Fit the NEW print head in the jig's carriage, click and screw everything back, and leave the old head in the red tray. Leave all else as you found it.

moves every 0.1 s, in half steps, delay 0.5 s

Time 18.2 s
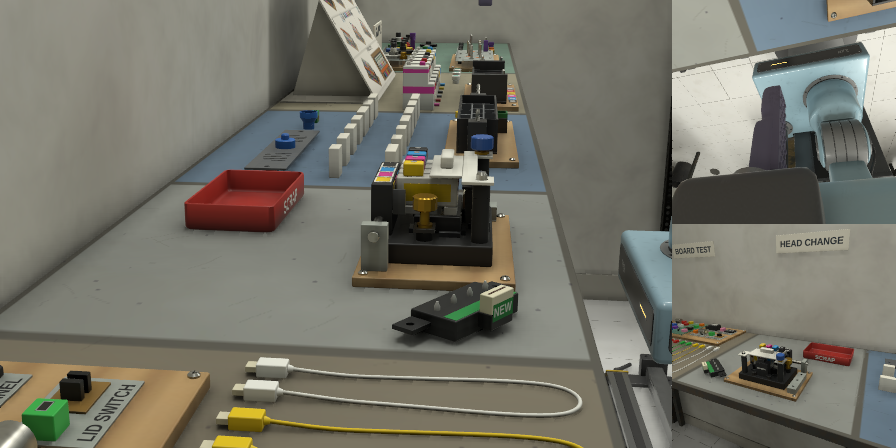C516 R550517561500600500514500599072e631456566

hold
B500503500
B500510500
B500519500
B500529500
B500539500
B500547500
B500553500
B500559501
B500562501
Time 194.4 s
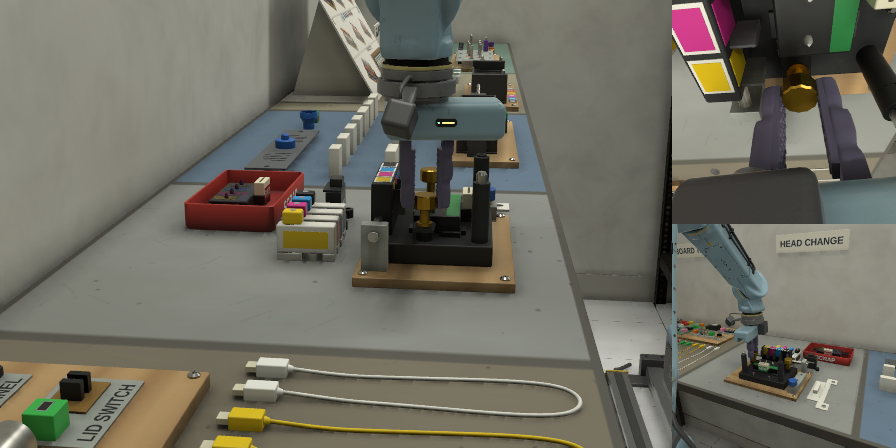C516 R521557466500600500599500490020e589462462

R499500499500492500510
R497500494500456500507
R495500491500414500500
R499500490500394500500
R503500489500390500500
R508500490500390500500
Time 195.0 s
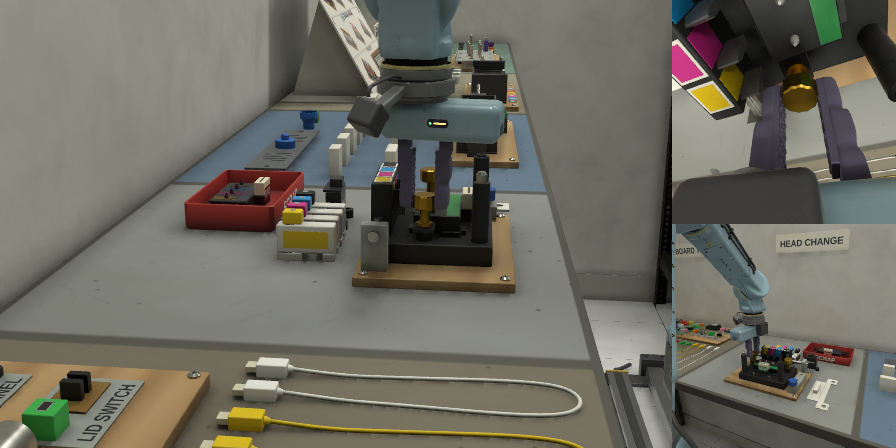C516 R520557466500600500596500471020e589462461

R509500492500392500500
R512498495500394500500
R513500496500394500500
R513500499500394500500
R511500503500396500500
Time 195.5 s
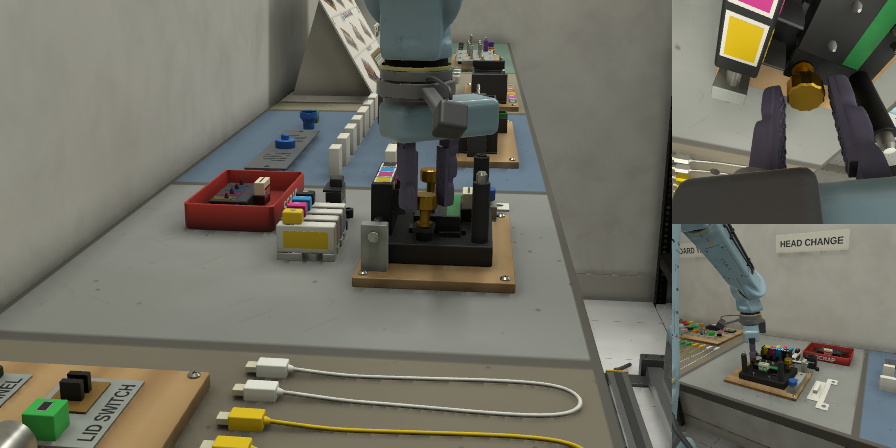C516 R520557463500600500585500553027e589461464

R508500506500416500487
R500500503500492500500
R494500500500566500500
R492500500500596500500
R492500500500604500500e494502481
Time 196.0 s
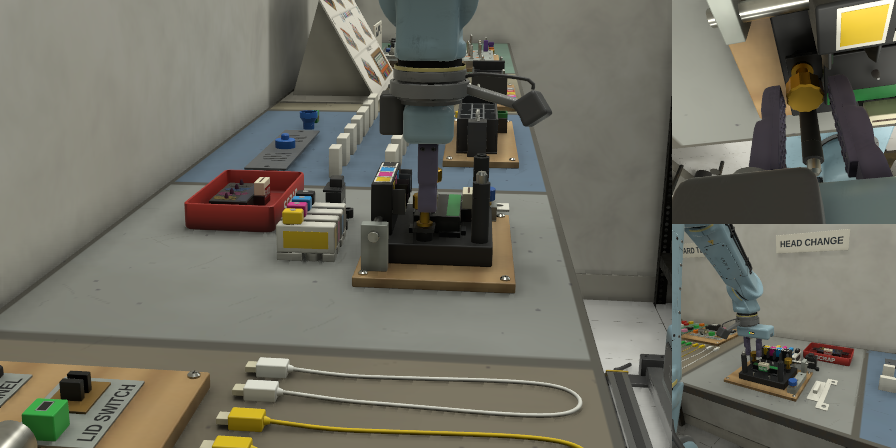C516 R524557463500600500501500600027e591460468

R491500502500604500500
R491500502500606500490
R493500504500608500500
R494500505500608500500
R495500507500608500500
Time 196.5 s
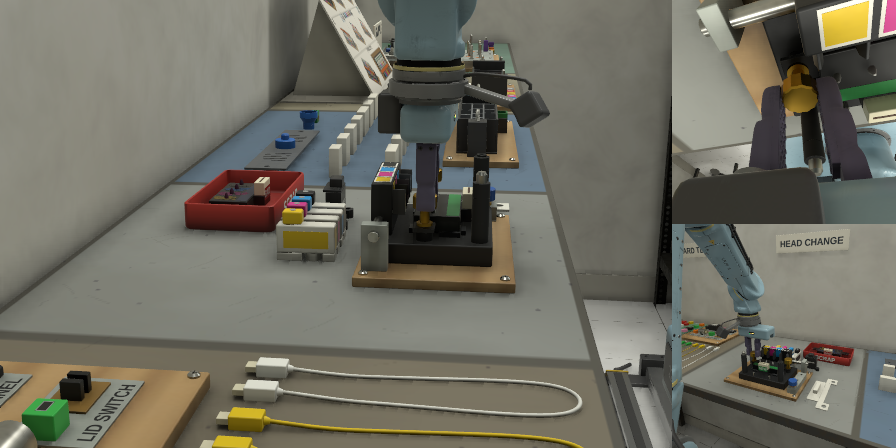C516 R523557463500600500528500596020e591460468

R497500508500608500500
R498500507500598500510
R497500500500526500507
R496500493500442500500
R499500493500398500500
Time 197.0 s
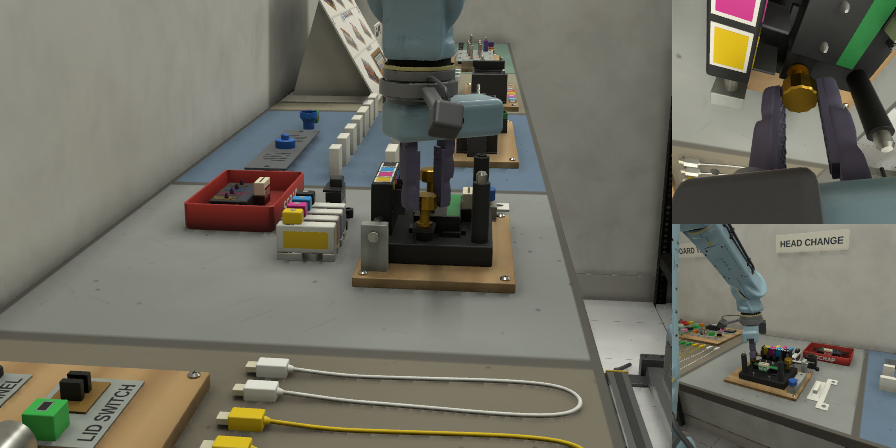C516 R521557465500600500596500528020e589461463

R502500490500390500500
R506500489500388500500
R509500492500392500500
R510498493500392500500
R512500495500392500500
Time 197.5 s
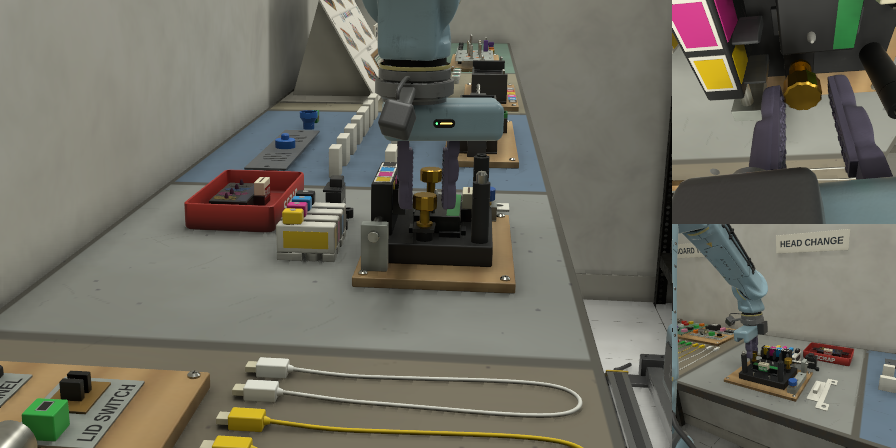C516 R520557465500600500600500509027e589462462

R513500499500392500500
R511500503500396500500
R510500505500406500487
R503500503500474500500
R496500501500554500500
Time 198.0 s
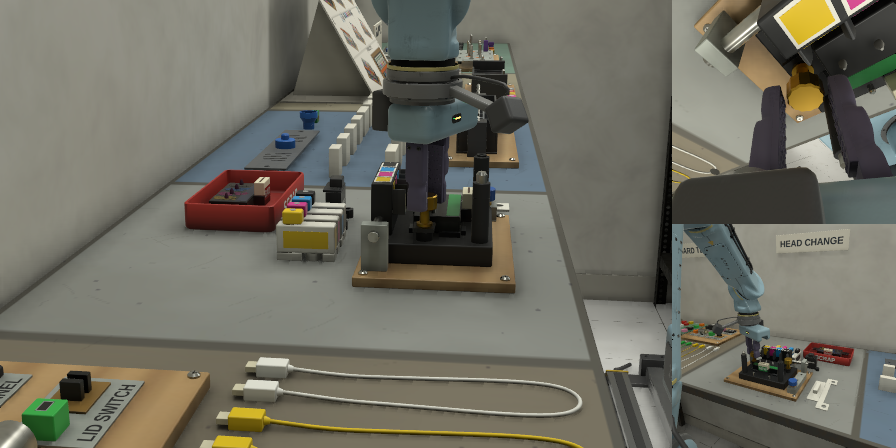C516 R522557463500600500543500590027e590461466

R492500500500594500500
R492500500500604500500
R491500502500606500500e495504480
R491500502500606500490
R493500504500606500500
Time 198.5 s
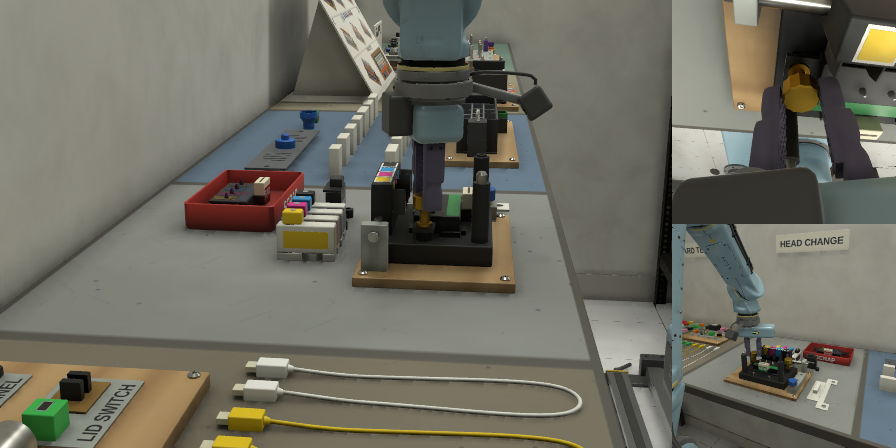C516 R524557463500600500495500600021e591460469

R494500505500606500500
R495500507500608500500
R497500508500608500500
R498500507500604500510
R497500503500542500507
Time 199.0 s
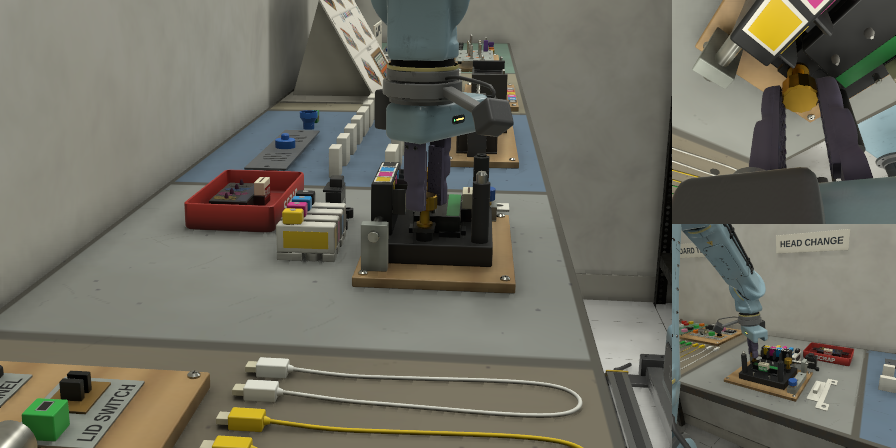C516 R521557464500600500575500566020e590461465

R496500496500456500500
R498500491500406500500
R502500490500394500500
R506500489500392500500
R509500492500394500500
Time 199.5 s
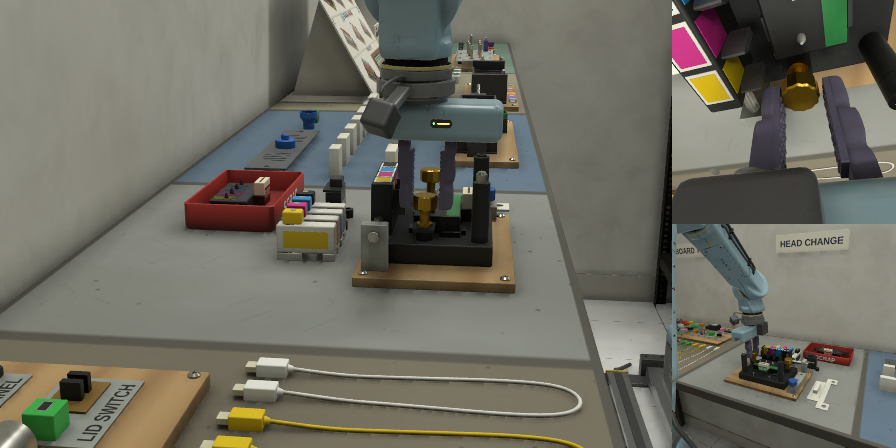C516 R520557466500600500598500479029e589462461

R510500493500392500500
R512500495500392500500
R513500496500394500500
R511500501500396500500
R511500506500396500487
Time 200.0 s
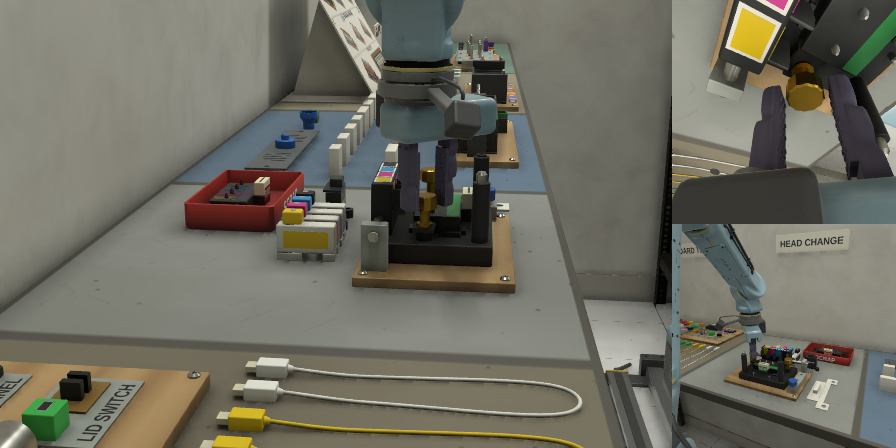C516 R521557463500600500579500561027e589461464

R505500506500450500500
R497498503501534501500
R492500500500588500500
R492500500500602500500
R490500501500604500500
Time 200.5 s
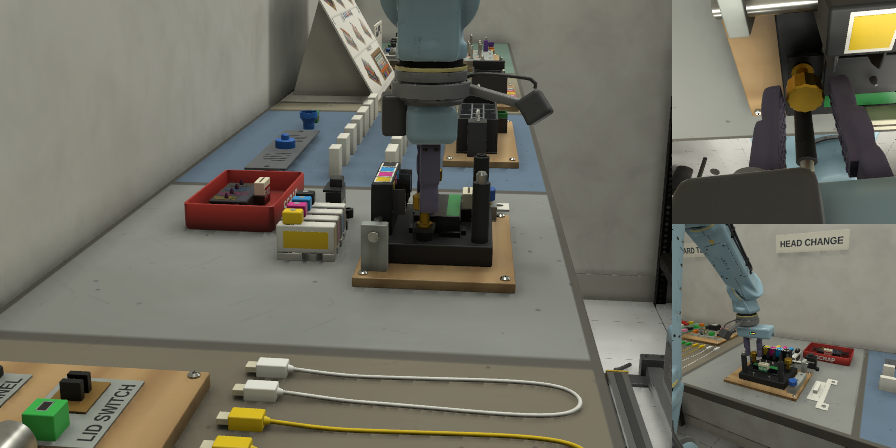C516 R524557463500600499491501600027e591460468

R491500502500604500490
R491500505500606500500e494504481
R493500507500608500500e494504478
R494500508500608500500
R495500507500606500500
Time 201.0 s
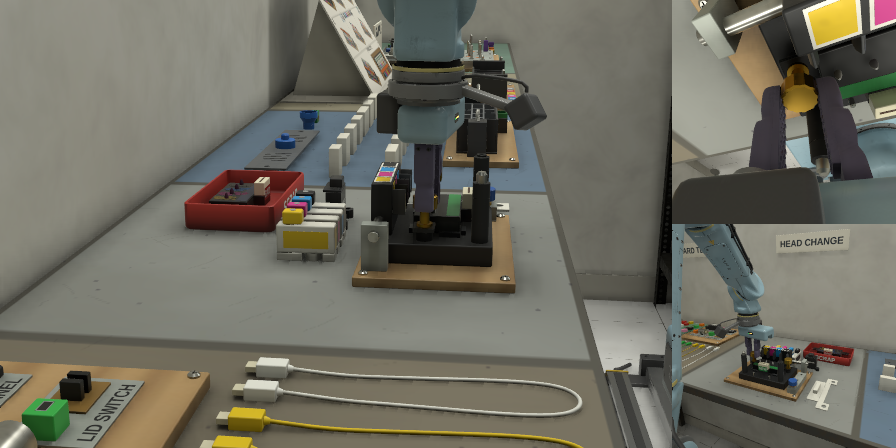C516 R523557463500600500537500593020e591460467

R497500508500608500500
R498500507500582500500
R500500503500540500500
hold
hold
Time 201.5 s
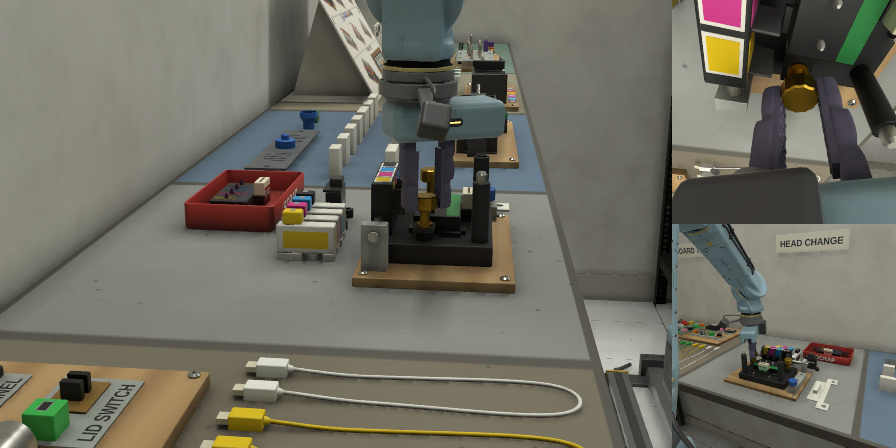C516 R521557465500600500598500518020e589461463

R497500494500456500510
R495498491500410500507
R499500490500394500500
R503500489500394500500
R508500490500394500500
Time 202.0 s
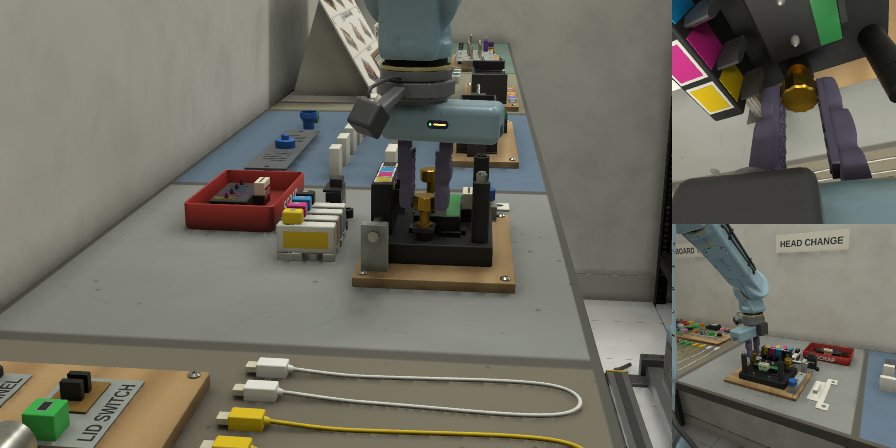C516 R520557466500600500596500471020e589462461

R509500492500392500500
R510500493500392500500
R512500495500392500500
R513500499500394500500
R511500503500396500500
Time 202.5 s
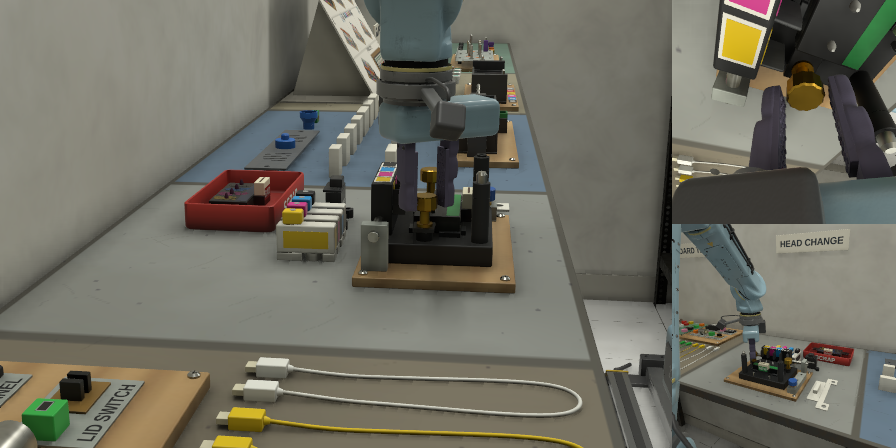C516 R520557463500600500586500551027e589461464

R508500506500412500487
R503500503500484500500
R496500501500560500500
R492500500500596500500
R492500500500604500500
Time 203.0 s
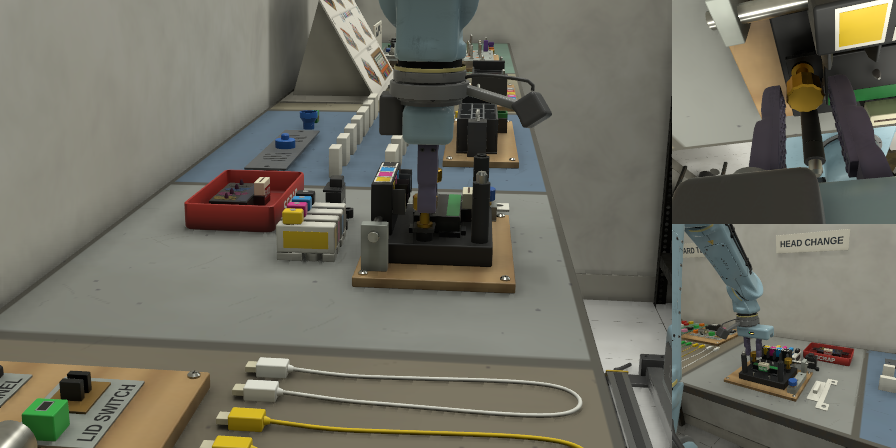C516 R523557463500600500503500600027e591460468

R491500502500604500500
R491500502500606500490
R493500504500608500500
R494500505500606500500e495504480
R495500507499608499500
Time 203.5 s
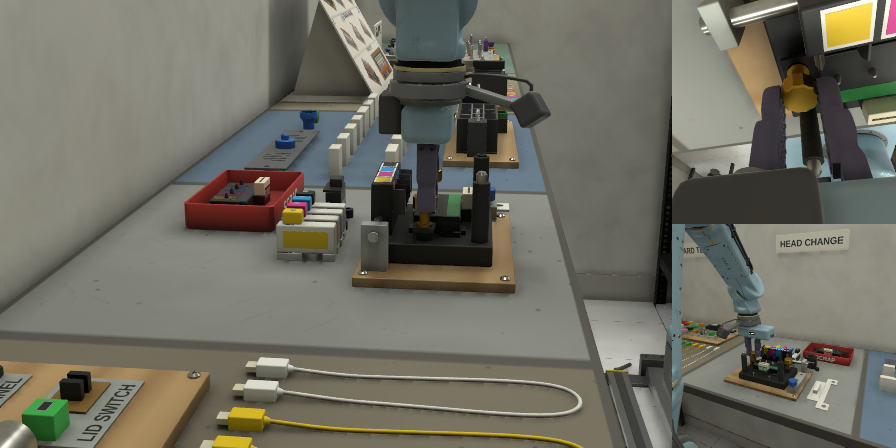C516 R523557463500600500526500596020e591460468

R497500508499606499500
R498500507500602500510
R497500503500534500507
R495500494500450500500
R498500491500402500500
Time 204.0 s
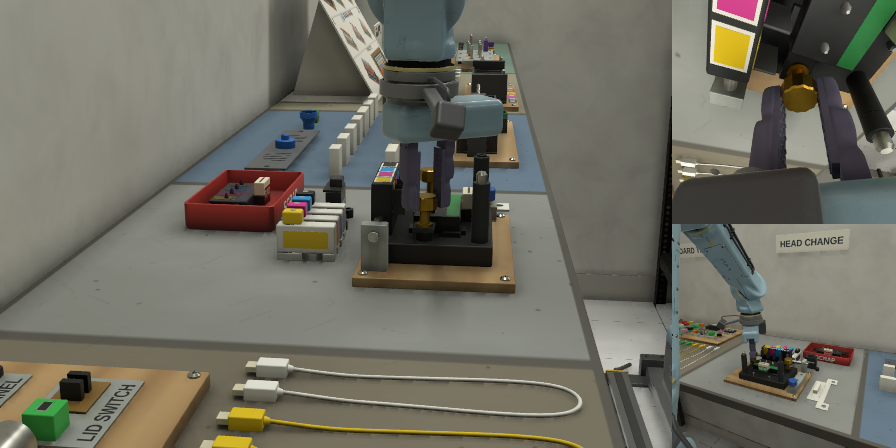C516 R521557465500600500595500530020e589461464

R503500489500390500500
R508500490500392500500
R509500492500394500500
R509500492500392500500
R512500495500394500500
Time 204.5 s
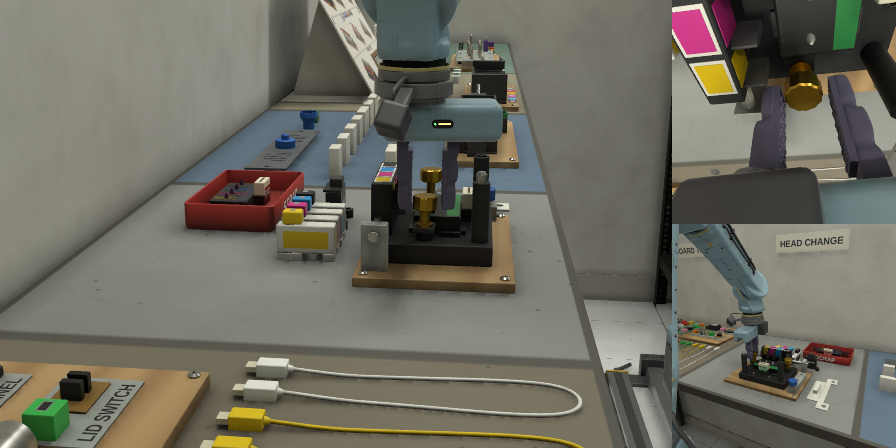C516 R520557465500600500600500506027e588462462

R511500498500394500500
R513500502500394500500
R510500505500400500487
R504498504500460500500
R497500503500542500500
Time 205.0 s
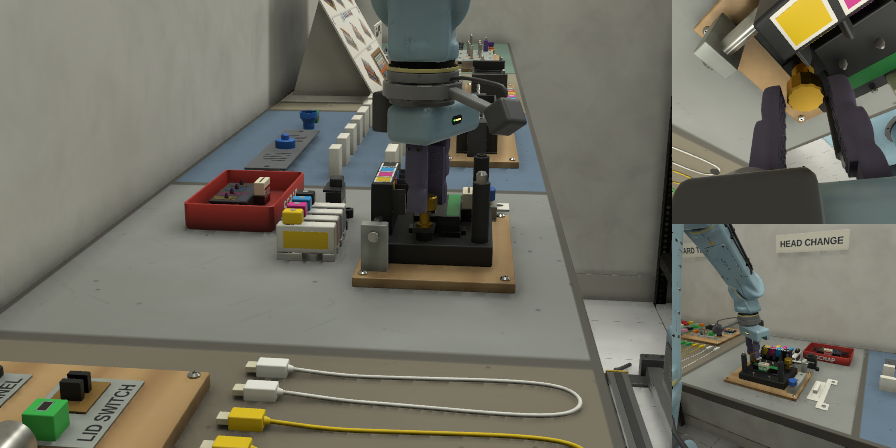C516 R522557463500600500547500588027e590461466

R493500498500590500500
R492500500500602500500
R490500501500604500500
R491500502500604500490
R493500504500606500500
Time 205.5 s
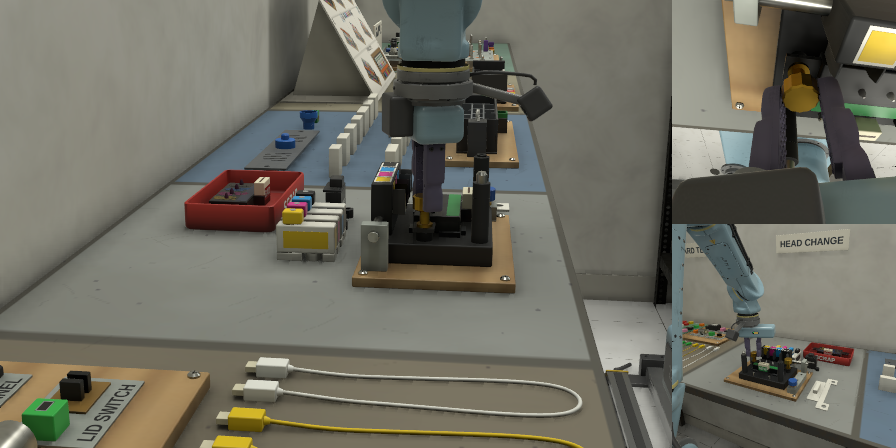C516 R524557463500600500484500599021e591460469

R494500505500608500500
R495500507500608500500e495502480
R495500507500608500500
R497500508500610500500
R498500504500560500510
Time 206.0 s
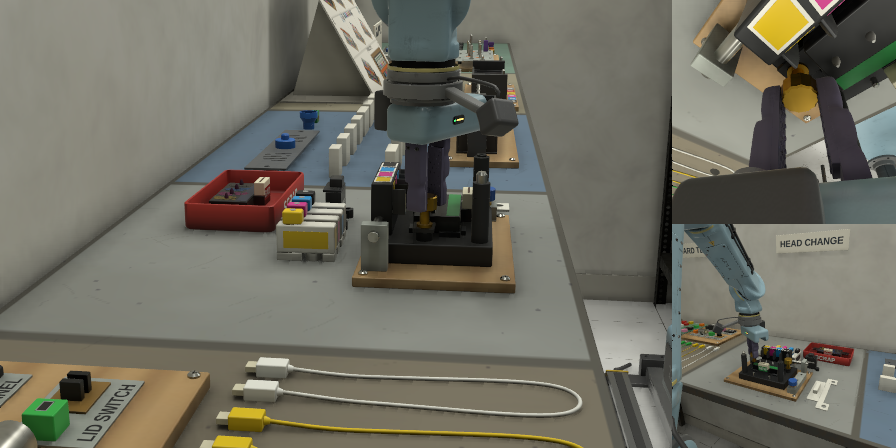C516 R522557464500600500572500570020e590461466

R496500496500472500507
R496500490500414500500
R500500492500394500500
R505500490500392500500
R508500490500392500500
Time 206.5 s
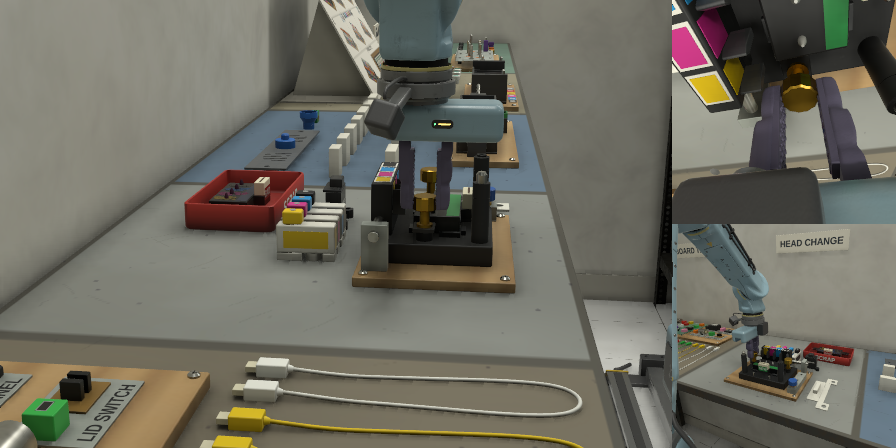C516 R520557466500600500598500480020e589461462

R509500492500392500500
R512500495500394500500
R513500496500394500500
R511500501500394500500
R511500506500396500500
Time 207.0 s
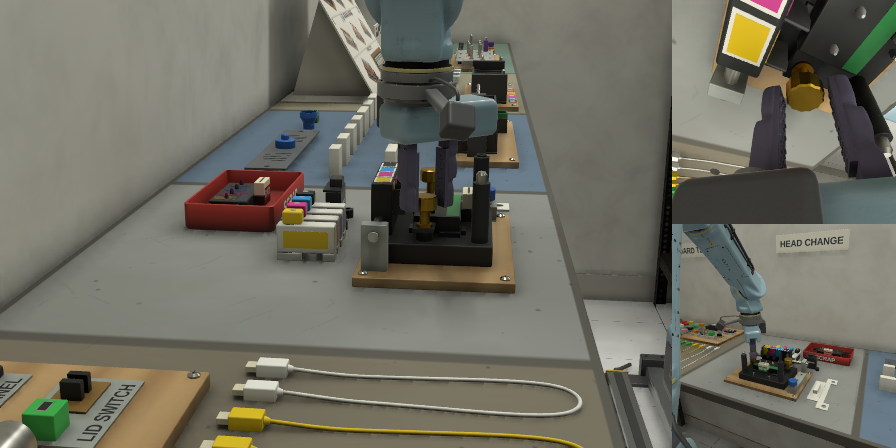C516 R521557463500600500582500558027e589461464

R508500506500436500487
R500498503500518500500
R492500500500580500500
R490500501500602500500
R490500501500606500500
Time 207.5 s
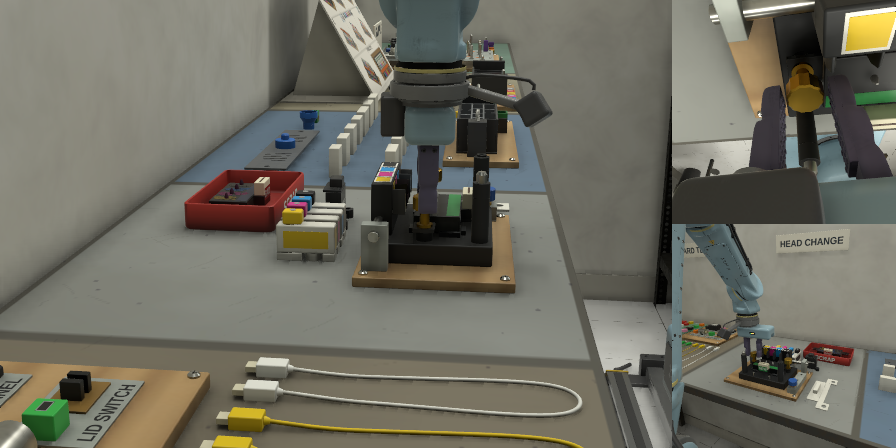C516 R524557463500600500494500600027e591460468

R491500502500604500500
R490500504500608500490
R491500505500608500500
R493500507500610500500e495504480
R495500507500610500500
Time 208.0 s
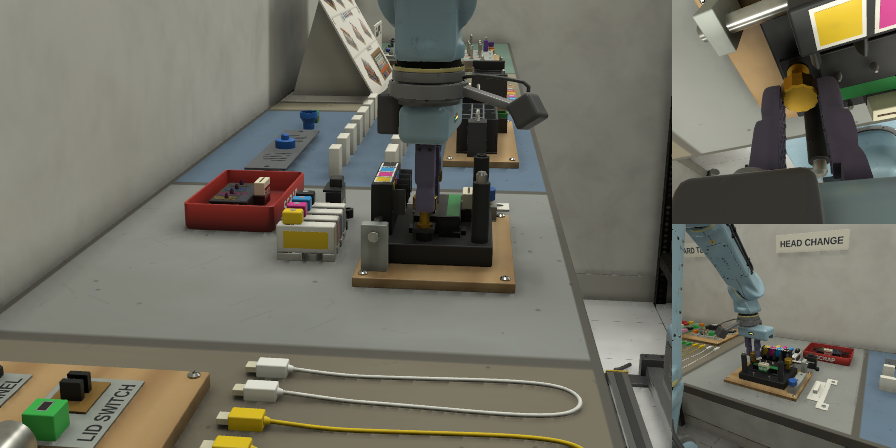C516 R523557463500600500533500594020e591460468

R497500508500608500500
R498500507499592501500
R500500506499550501500
R500500503500516500500
hold
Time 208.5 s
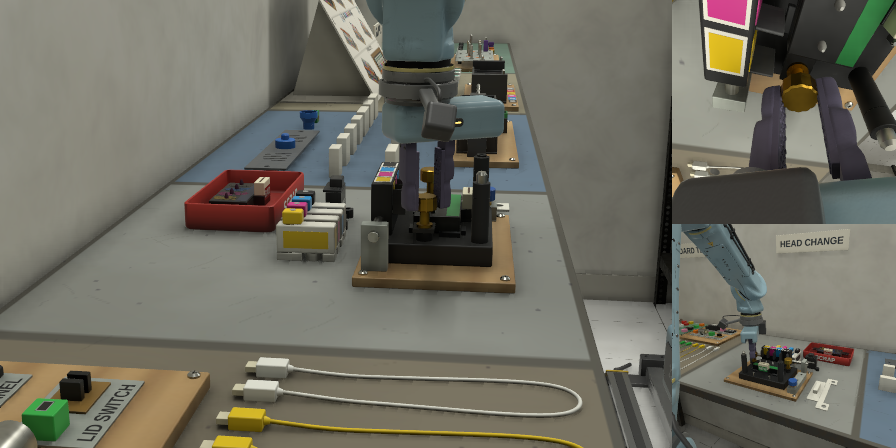C516 R521557465500600500597500522020e589461464

hold
R500500500500500500510
R499500501500500500507
hold
hold
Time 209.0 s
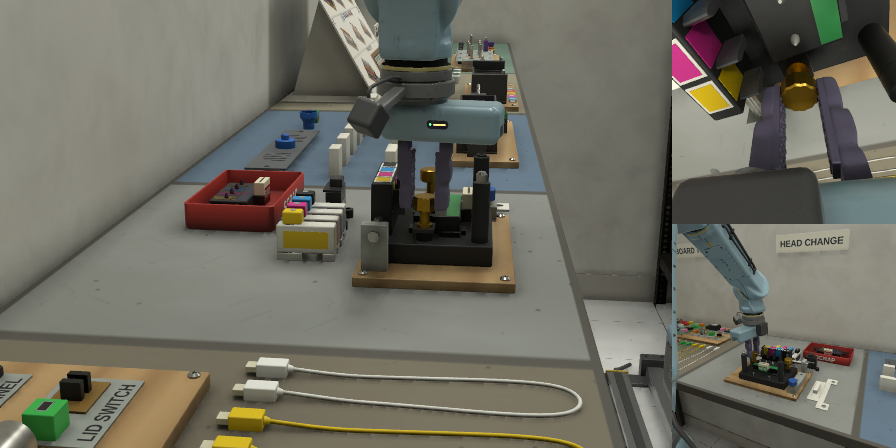C516 R520557466500600500596500471020e589462462

R500490500
R497466500
R496444504500492500500
R495434512500472500500
R492442524500450500497
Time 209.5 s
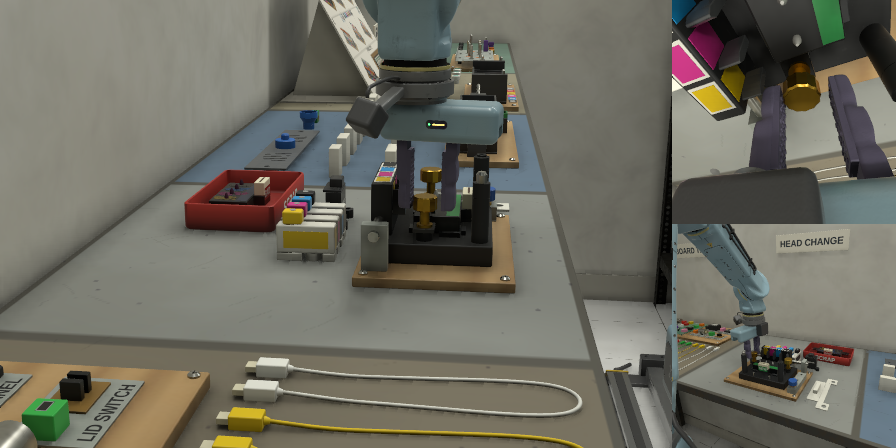C516 R520557466500600500596500471027e589462462

R490468531500430500500
R487494536500418500500
R485506537500412500500
R485512537500412500500
R487516539500412500500
